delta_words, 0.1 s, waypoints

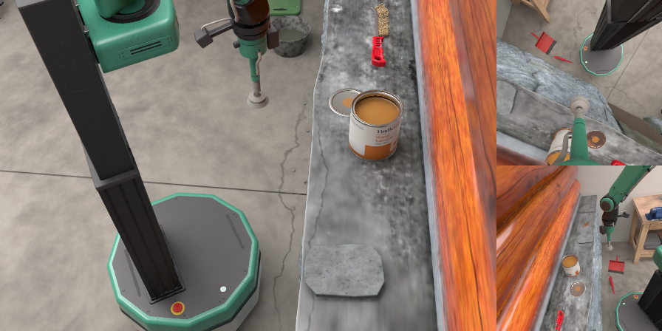R -30 743 764, 1 100 -1, -39 1 92, 40. Camera 1907, -5 78 63, 100 7 0

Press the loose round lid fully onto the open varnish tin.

R right 22 down 10 away 18 tipaway 1 tipleft 1
